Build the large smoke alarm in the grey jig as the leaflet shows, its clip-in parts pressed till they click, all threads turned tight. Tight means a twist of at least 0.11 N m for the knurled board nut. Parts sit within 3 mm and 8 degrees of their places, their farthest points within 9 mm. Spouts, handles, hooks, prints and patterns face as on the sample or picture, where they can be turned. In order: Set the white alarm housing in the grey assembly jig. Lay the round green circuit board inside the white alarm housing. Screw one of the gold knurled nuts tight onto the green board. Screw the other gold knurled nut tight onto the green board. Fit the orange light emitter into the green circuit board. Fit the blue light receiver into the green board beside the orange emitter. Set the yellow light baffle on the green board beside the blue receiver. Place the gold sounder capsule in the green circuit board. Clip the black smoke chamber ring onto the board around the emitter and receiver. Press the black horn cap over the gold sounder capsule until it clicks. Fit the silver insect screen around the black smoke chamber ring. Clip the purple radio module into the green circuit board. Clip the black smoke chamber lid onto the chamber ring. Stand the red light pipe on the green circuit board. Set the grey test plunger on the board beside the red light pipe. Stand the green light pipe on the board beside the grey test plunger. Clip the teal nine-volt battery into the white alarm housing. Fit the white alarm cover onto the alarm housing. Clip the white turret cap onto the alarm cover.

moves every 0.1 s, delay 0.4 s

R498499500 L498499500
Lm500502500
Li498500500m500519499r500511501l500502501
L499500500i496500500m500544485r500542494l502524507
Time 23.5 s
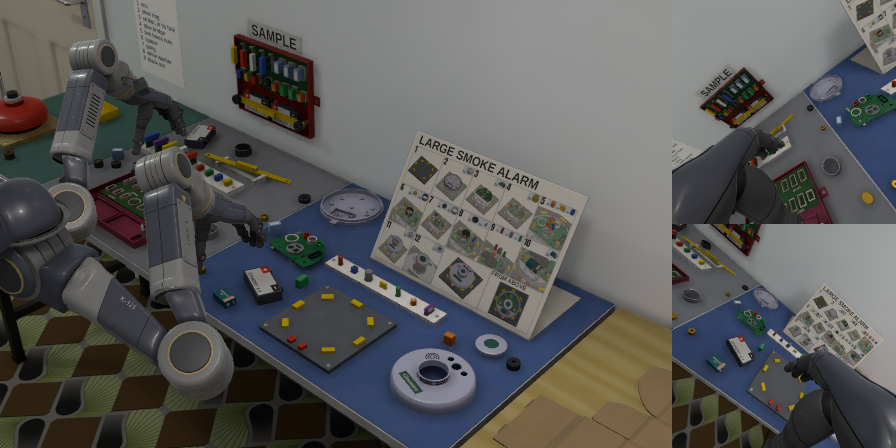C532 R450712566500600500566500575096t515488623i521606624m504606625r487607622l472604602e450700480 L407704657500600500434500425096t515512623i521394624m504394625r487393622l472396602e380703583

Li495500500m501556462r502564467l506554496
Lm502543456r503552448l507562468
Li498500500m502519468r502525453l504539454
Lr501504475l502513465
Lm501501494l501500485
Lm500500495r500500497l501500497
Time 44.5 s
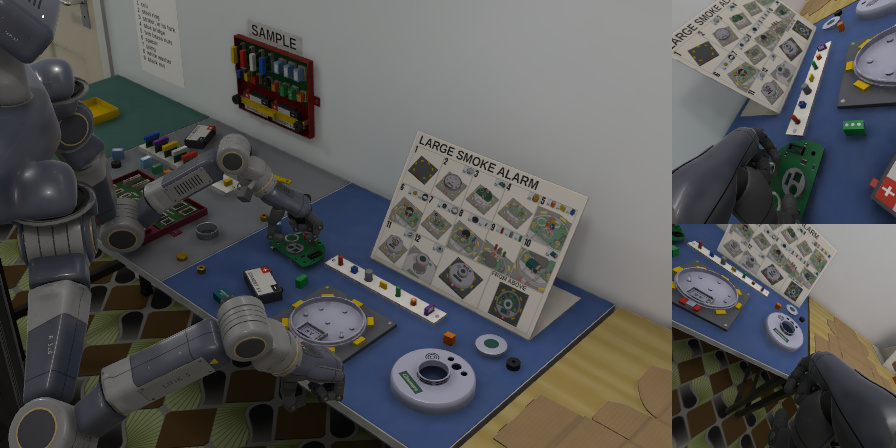C532 R489739502500600500582500557011t517528606i517565608m506543574r490540566l479539560e402721466 L475760646503600500400503499027t516482607i516424607m507456574r490460566l479461560e383751649

hold
L499500501
Lt500496499i500504500
Lt500495500i501510501
Li501507500
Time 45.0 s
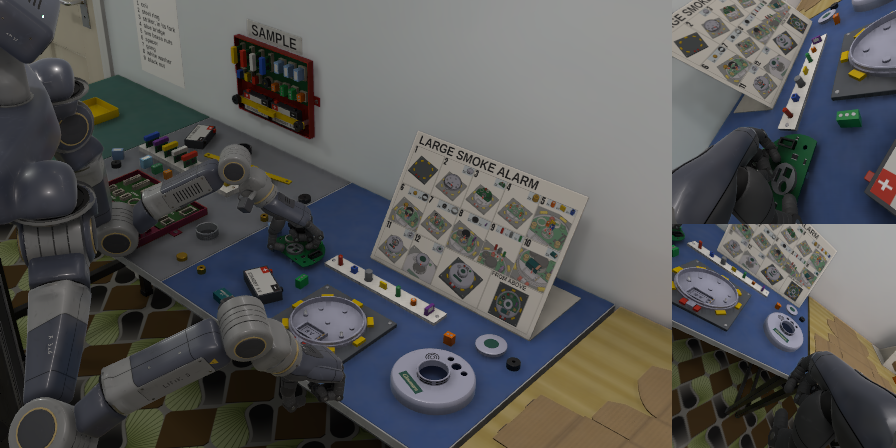C532 R489739502500600500582500557011t517528606i517565608m506543574r490540566l479539560e402721466 L475766646503600500400503500027t516482607i516424607m507456574r490460566l479461560e380752647

Li501505500
Lt500499499i500502498l500500499
Lt501494498i501506497m500500497r500500497l500500498
Lt501489496i502510495l501500497
Lt501489497i502511496m500500497r500500497
Lt501487496i502513495m500500497r500500497l501499497
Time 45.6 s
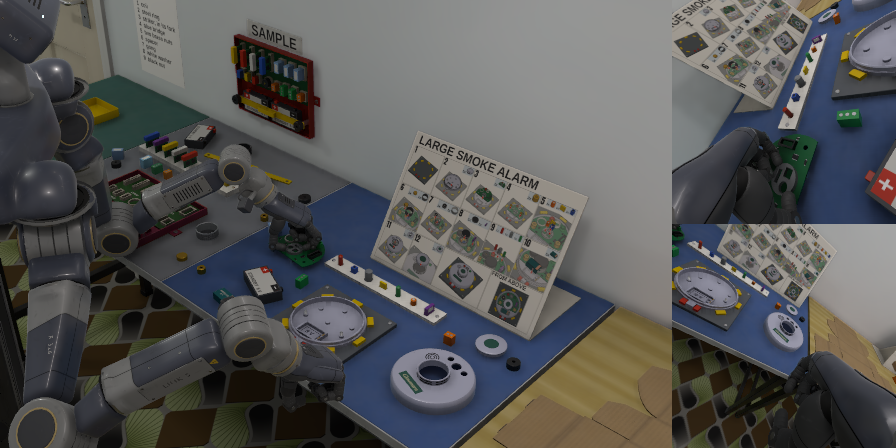C532 R489739502500600500582500557011t517528606i517565608m506543574r490540566l479539560e402721466 L475766646503600500400503500021t516479607i517430608m507456574r490460566l479461560e380752647

L499496500m500500497r500500497e502499505
L499493500m500500497r500500497l500500498
L499492501m500500497r500500497l500500498
L499492501
L499494500m500500497r500499497l500499498
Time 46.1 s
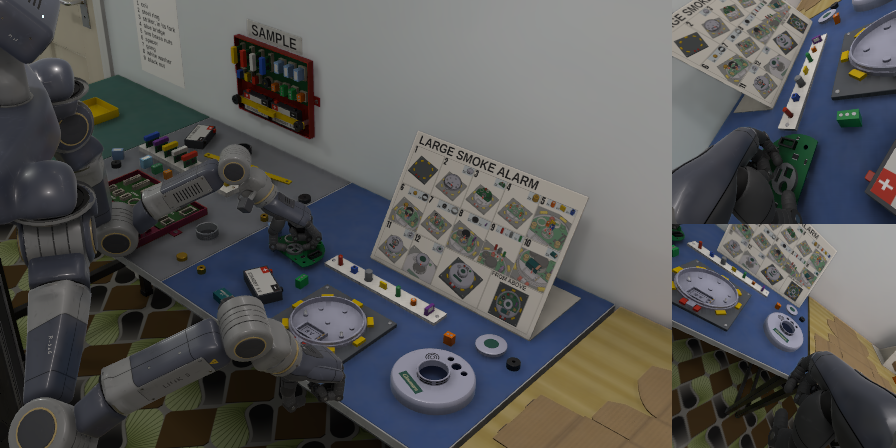C532 R489739502500600500582500557011t517528606i517565608m506543574r490540566l479539560e402721466 L475766646503600500400503500020t517478607i517430607m507456571r490460563l479461557e380752647

hold
Lm500500497l500499498
hold
Lm500499498r499499499l500499499
hold
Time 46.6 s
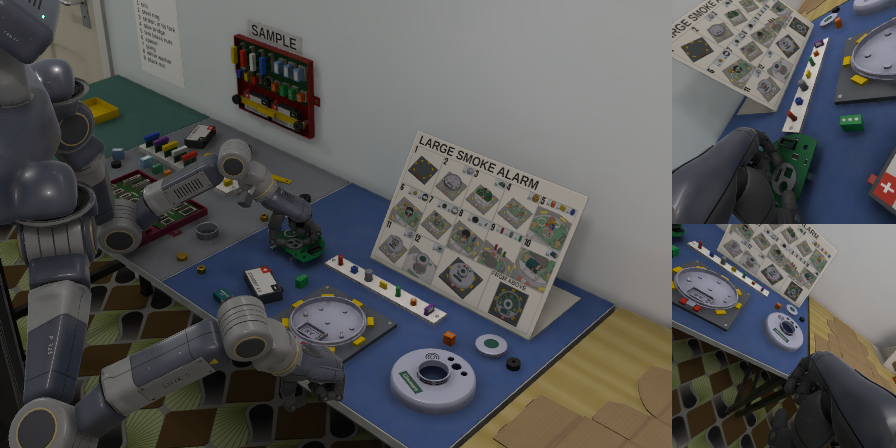C532 R489739502500600500582500557011t517528606i517565608m506543574r490540566l479539560e402721466 L475763646503600500400503500020t517478607i517430608m507456566r490460559l479460553e382751649

L499500501
Lr500499499l500499499
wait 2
L499494501
L499488500
L500483496
L502480490500499500500
L506483478
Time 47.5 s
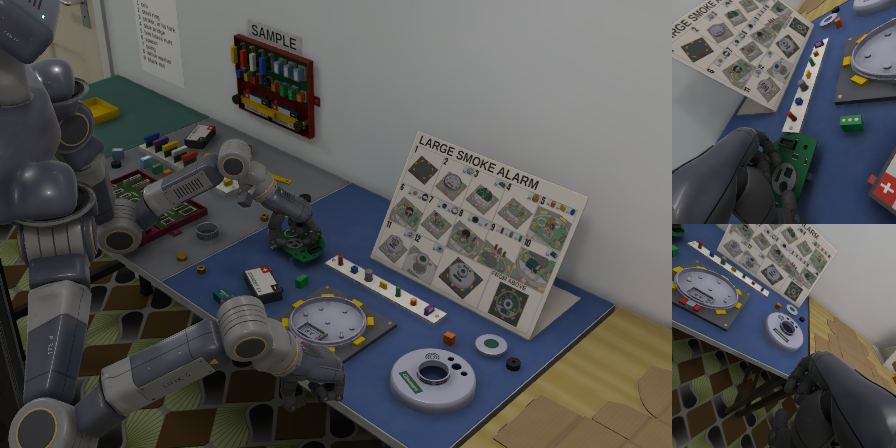C532 R489739502500600500582500557011t517528606i517565608m506543574r490540566l479539560e402721466 L476763646503600500400503500020t517478607i517430608m507455563r490458556l478458551e382751649

L509487467500499500500
L510492461500499500500
L511496459500498500500
L511499459
L511500460499499500500
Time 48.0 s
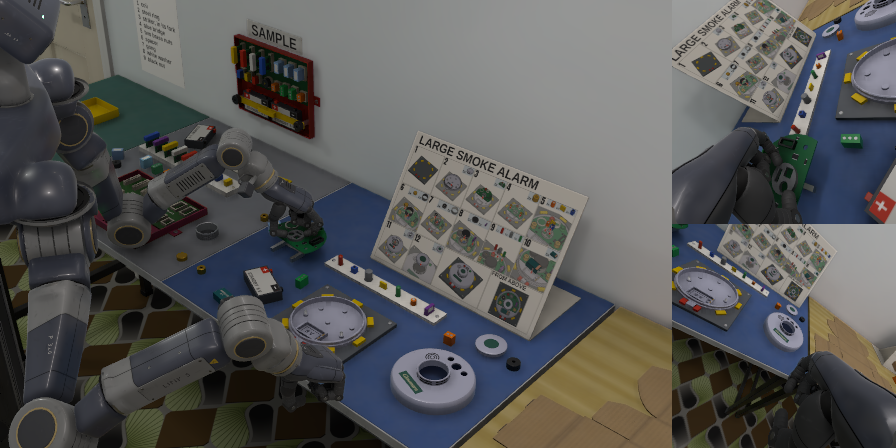C532 R489739502500600500582500557011t517528606i517565608m506543574r490540566l479539560e402721466 L477755641503600500400503499020t517478607i517430608m507455563r490457556l478458551e388749652

L511500461499498500500e522491494
L510499460
L510499460500499500500
L511499460500499500500
L511501461499498499500
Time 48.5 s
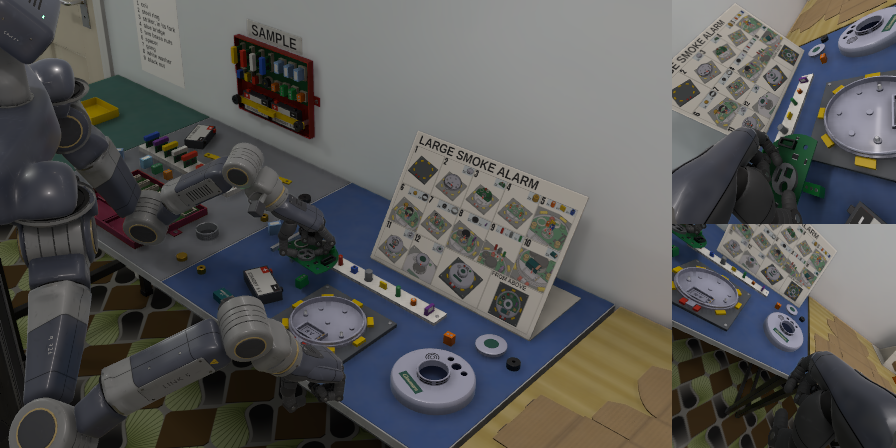C532 R489739502500600500582500557011t517528606i517565608m506543574r490540566l479539560e402721466 L484753619502600500400502497020t517478607i517430608m507455563r490457556l478458551e399746649

L510503461499498499500
L509509464
L508515469500499500500
L505517481
L501515493
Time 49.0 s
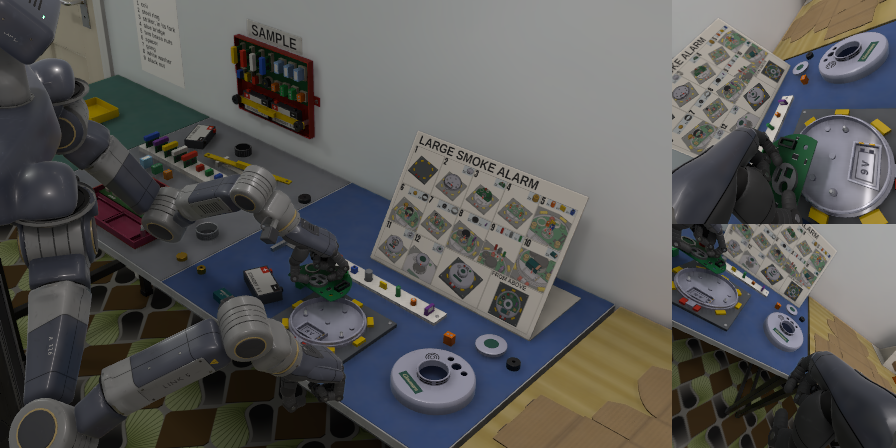C532 R489739502500600500582500557011t517528606i517565608m506543574r490540566l479539560e402721466 L490753597502600499400502493020t517478607i517430608m507455563r490457556l478458551e411740641

L499508500
hold
L499499501
hold
L499500500
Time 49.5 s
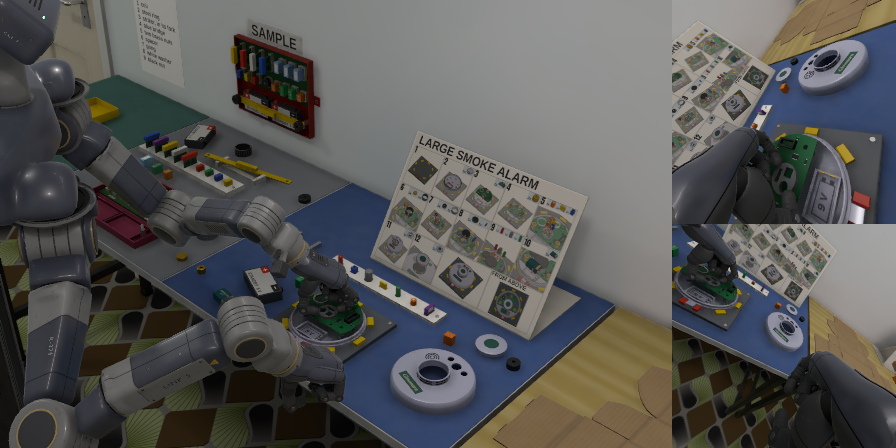C532 R489740502500600500582500557011t517528606i517565608m506543574r490540566l479539560e402721466 L494760583501600500400501492020t517478607i517430608m507455563r490457556l478458551e415738634

L499503501499500499500
L498505501499499499500
L499506501
L499505500
L499503500
hold
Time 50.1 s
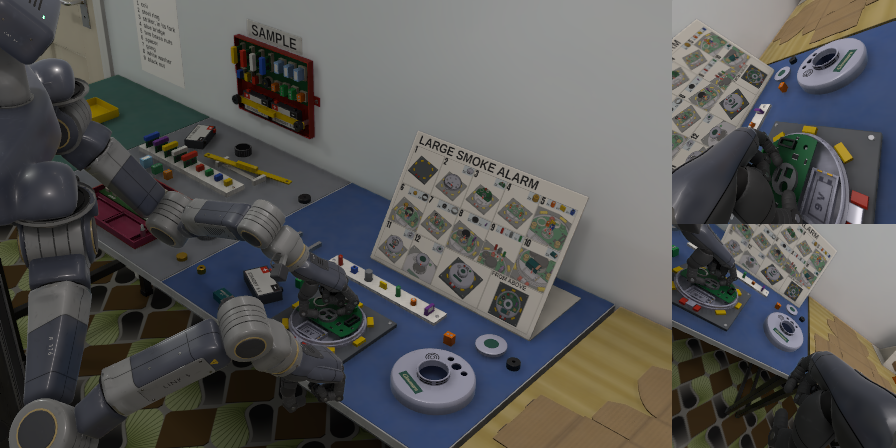C532 R489740502500600500582500557011t517528606i517565608m506543574r490540566l479539560e402721466 L494762583502600499400502492020t517478607i517430608m507455563r490457556l478458551e414738634

hold
Lt500493498i501507498
Lt499500500i500501500
Lt500502500i500499500
Lt500503500i500497500
Lt498504500i499496500
Lt500503500
Lt499502500
Li500499500
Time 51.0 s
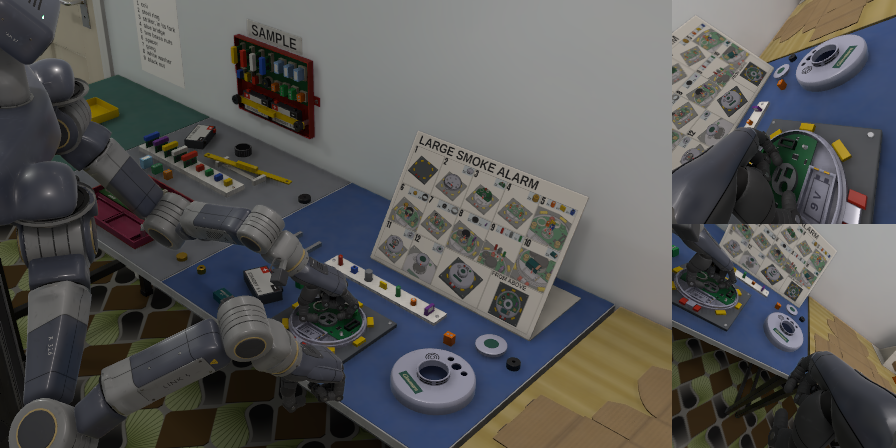C532 R489739502500600500582500557011t517528606i517565608m506543574r490540566l479539560e402721466 L494764583502600499400502491022t517479607i517429608m507455563r490457556l478458551e413739634

L498495501t500501500
L499489501t500501500
L497481507t501500500i500499500m500501503r500501502l500501501e505495506
L492475517500501500500m500501507r500503503l501503503
L488477530500502500500t501491500i500505500m500501511r500502510l501503509
L484486541500502500500t501489500
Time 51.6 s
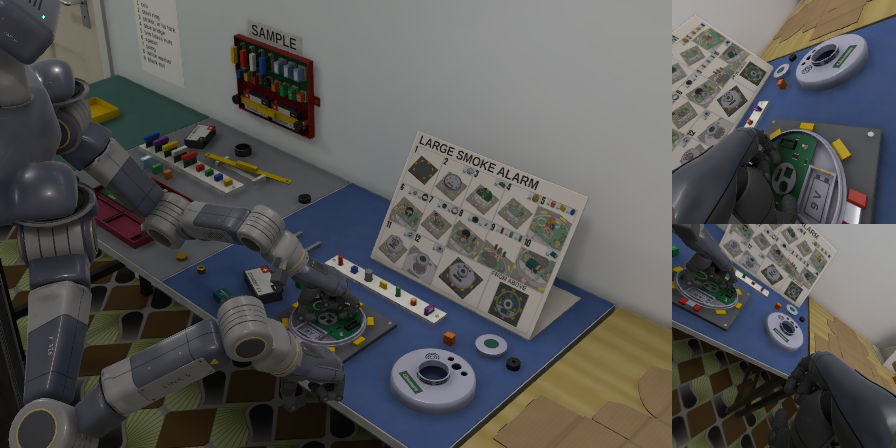C532 R489739502500600500582500557011t517528606i517565608m506543574r490540566l479539560e402721466 L494764583502600499400502491027t516482607i516426608m507455563r490457556l478458551e413739634

L481494548500502500500i501505500
L480498549500502500500t500498500i501505500
L481500549500502500500t500503500i501505500
L481500548500502500500t500502500
L481500548501502500500t500499500
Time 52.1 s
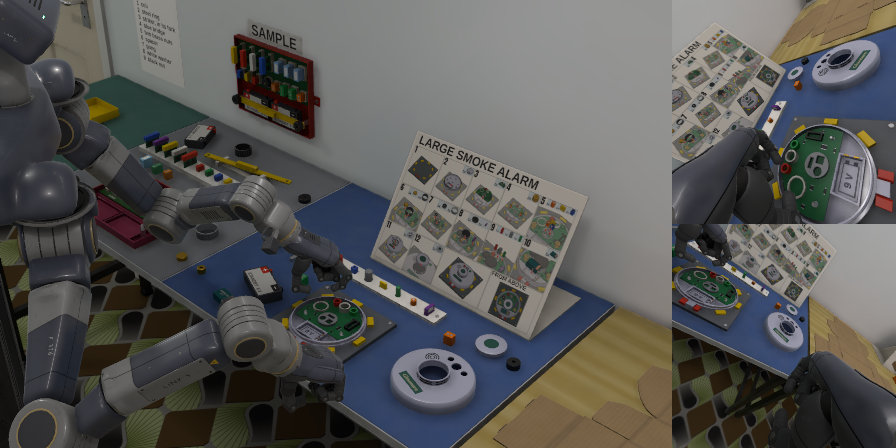C532 R489739502500600500582500557011t517528606i517565608m506543574r490540566l479539560e402721466 L490754595503600499400502493019t517476607i517429608m507456573r490460564l479461558e410740641

L481500549501502500500t500499499i500502499e473508509
L480500549500502500500t500496498i500504498m500500498r500500498l500500498e474506508
L480500549500502500500t500498500i499499500m499500500r500500501l501500500
L481500549501502500500r500500501l501500500
L481500548501502500500m500500501r500500501l500500501
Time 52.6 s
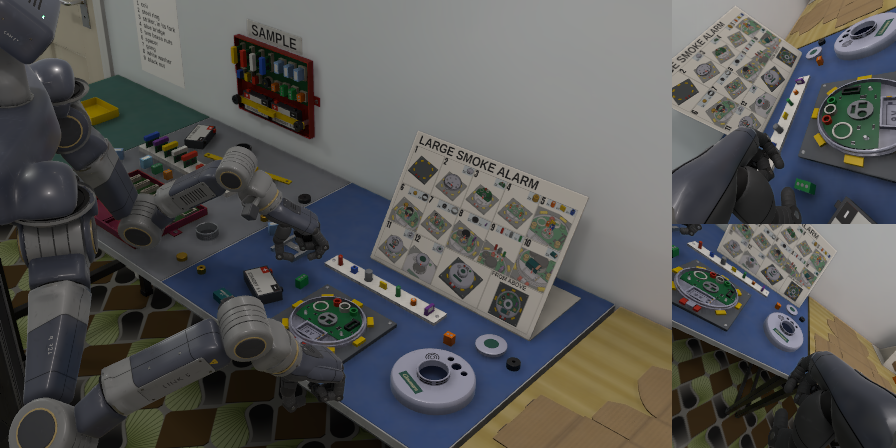C532 R489739502500600500582500557011t517528606i517565608m506543574r490540566l479539560e402721466 L479753621503600498400503497014t517474607i518435608m507456574r490460566l479461560e394748648

L481500548500502500500i500499500
L481500549500502500500
L481501549501503500500
L481501548
L481504546500502500500
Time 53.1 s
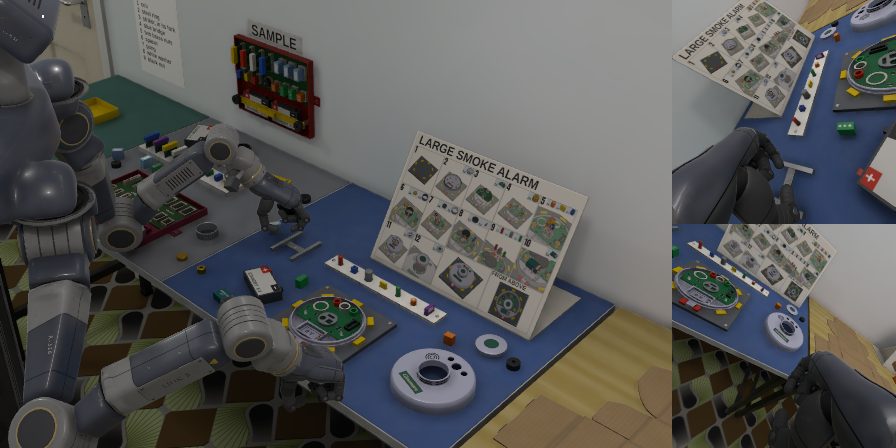C532 R489739502500600500582500557011t517528606i517565608m506543574r490540566l479539560e402721466 L469754648504600499400504501011t517471607i517434608m506456574r490460566l479461559e381751650

L483510541500502500500
L488514531
L493515516
L497512505
hold
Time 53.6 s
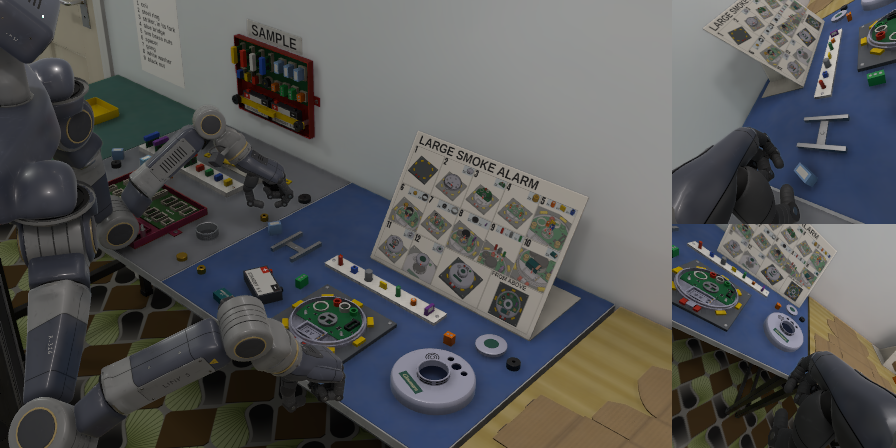C532 R489739502500600500582500557011t517528606i517565608m506543574r490540566l479539560e402721466 L459755674504600499400504505011t517471607i518434608m506456574r490460566l478461560e376751653

L499501500
hold
hold
L500505500500501499500
L500510500
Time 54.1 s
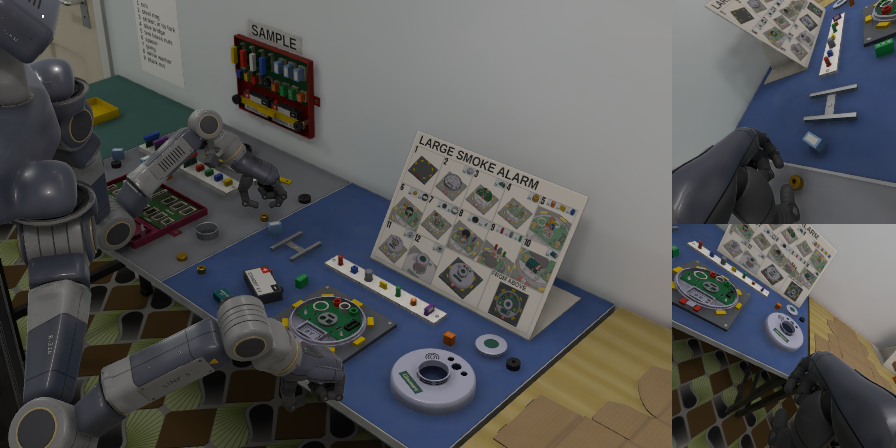C532 R489739502500600500582500557011t517528606i517565608m506543574r490540566l479539560e402721466 L456761683504600499400504506011t517471607i518434608m506456574r490460566l478461560e374752652

L499511501
L499511501
L499511500
L499510500
hold
hold
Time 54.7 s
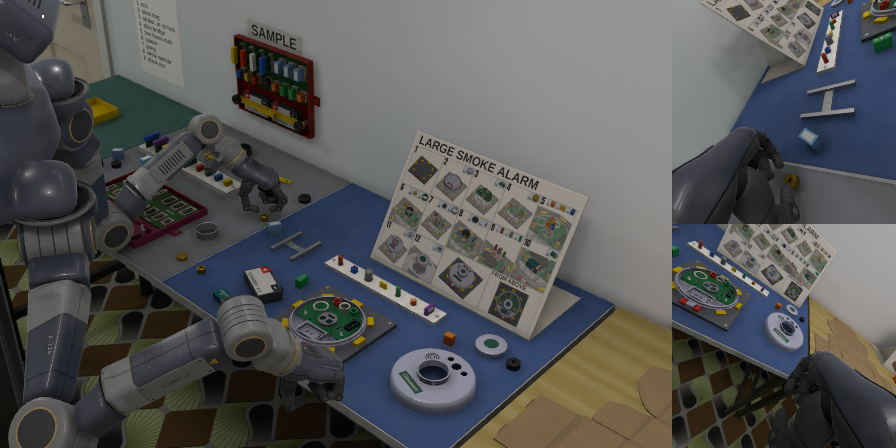C532 R489739502500600500582500557011t517528606i517565608m506543574r490540566l479539560e402721466 L456764683505600499400505507011t517471607i518434608m506456574r490460566l478461560e373752650

hold
Lt500495499i500505500
hold
Lt500495500
Lt500499500
Lt501501499
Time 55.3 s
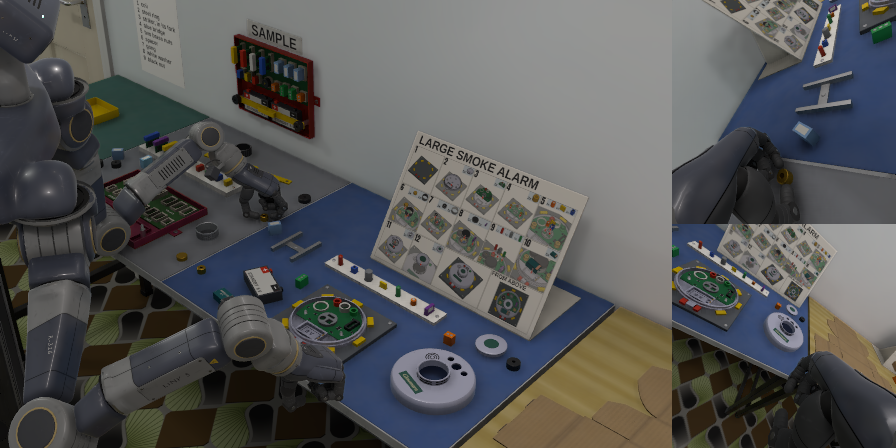C532 R489739502500600500582500557011t517528606i517565608m506543574r490540566l479539560e402721466 L456768683505600499400505507011t517471607i518434608m506456574r490460566l478461560e372753648

Lt501499498i501504498m500500497r500500497l501499498
Lt501496498i501506497
Lm500500497r500500497l501500497
L499498500t500494498i501506498m500500497r500500497l500500497
L499495500m500500497r500500497
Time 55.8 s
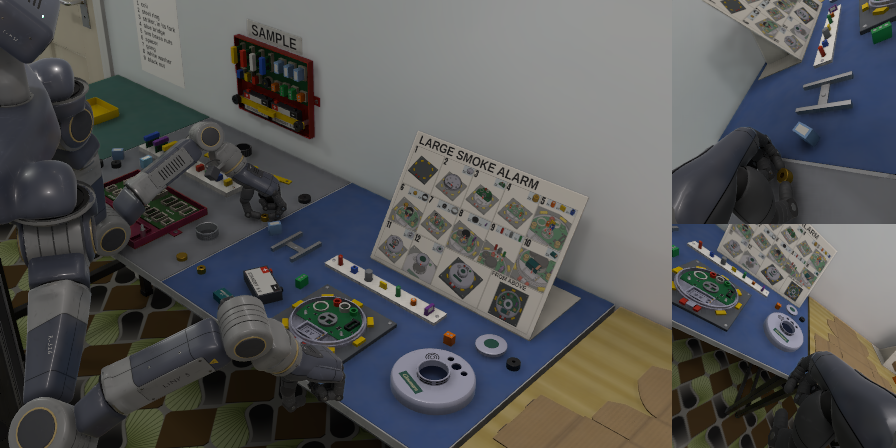C532 R489739502500600500582500557011t517528606i517565608m506543574r490540566l479539560e402721466 L456768683505600499400505507006t517468606i518438608m506456574r490460566l478461560e372753648

L500492500m500500497r500500497l500500498
L499491501m500500497r500500497l501499498
L499493501m500500497l501499498
Lm500500497r500499497l500499498
hold
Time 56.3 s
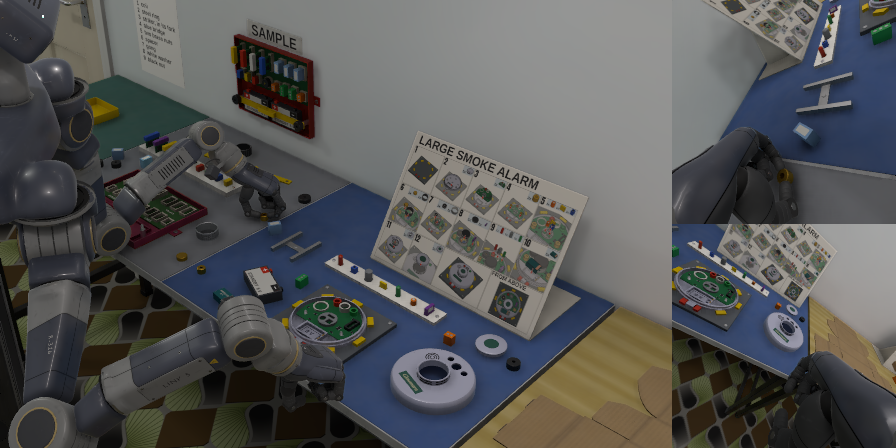C532 R489739502500600500582500557011t517528606i517565608m506543574r490540566l479539560e402721466 L456767683505600499400505507005t517468606i518440607m507456569r490460562l479460556e373753649

Lm500499498l500500498
hold
L499496500m500499498r500499499l500499499
L499489500
L500480494e503497511
